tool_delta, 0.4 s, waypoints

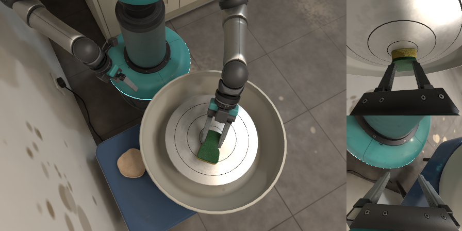R -167 864 404, 34 94 -2, 80 -31 -51, 80. L 126 788 174, -18 76 -62, 96 -1 -29, 41. Camera 903, 1 95 31, 100 -1 0

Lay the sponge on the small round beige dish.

R500500500 L506499498501501499497
